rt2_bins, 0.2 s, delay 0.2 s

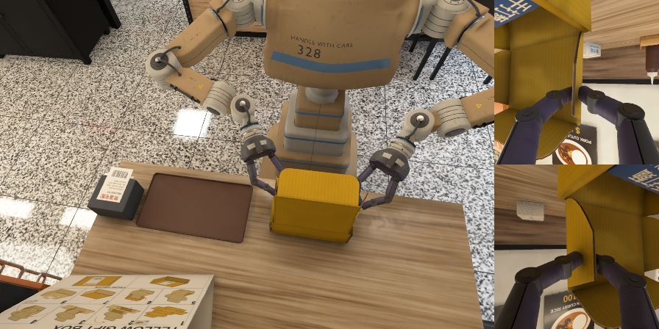R 540 -108 163, 82 47 -34, -50 87 0, 0, tips 0 -1 143, 0 13 145. L 539 114 166, 82 -47 -33, 50 87 0, 0, tips 0 8 145, 0 -5 145. Base. Camera 874 -51 882, -48 -17 -86, -19 98 -8

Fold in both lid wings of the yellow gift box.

0 117 128 117 131 134 123 255 128 128 128 128 128 128 117 127 116 126 134 133 255 128 129 129 128 128 128 128 128 128
